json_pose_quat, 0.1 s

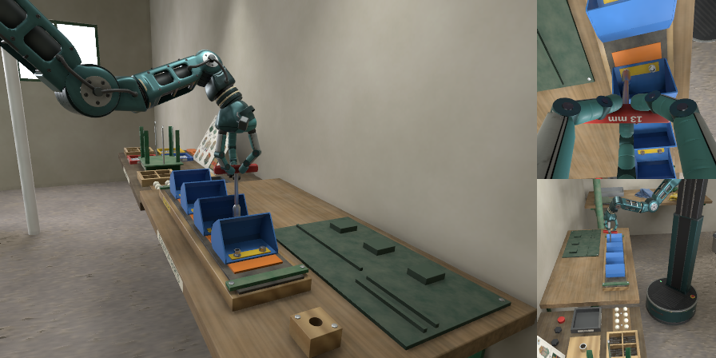R 529 -297 1049, 3 -2 -100, -7 100 -2, 19, tips 0 -15 149, 13 7 149, -21 12 152. Base. Camera -225 -613 1242, 92 28 -26, 31 -95 4
{"arm": {"position": [0.529, -0.297, 1.049], "rotation": [0.014, -0.035, 0.999, -0.012], "gripper": 0.019, "thumb": [0.000, -0.015, 0.149], "index": [0.013, 0.007, 0.149], "middle": [-0.021, 0.012, 0.152]}, "base": [0.000, 0.000, 0.000]}

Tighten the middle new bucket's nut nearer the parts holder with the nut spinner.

{"arm": {"position": [0.529, -0.297, 1.047], "rotation": [0.015, -0.035, 0.999, -0.012], "gripper": 0.004, "thumb": [-0.001, -0.013, 0.149], "index": [0.004, 0.009, 0.146], "middle": [0.001, 0.004, 0.142]}}
